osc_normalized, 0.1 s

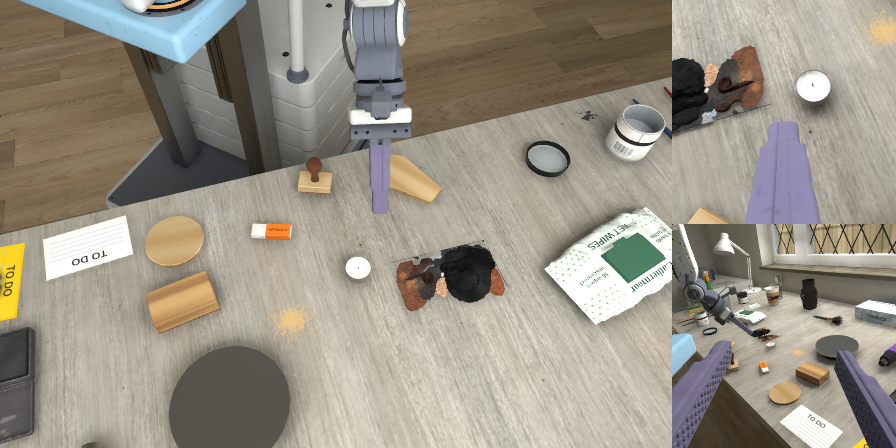R 613 -6 324, -12 99 -10, 97 10 -21, 80. L 380 597 79, 52 31 -80, 52 -85 0, 0. Camera 788 749 690, -48 -26 -84, -47 88 -1

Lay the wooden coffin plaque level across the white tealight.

[0.000, 0.000, 0.000, 0.000, 0.000, 0.000, -1.00, -0.045, -0.014, -0.004, 0.015, 0.109, -0.140, 0.00]
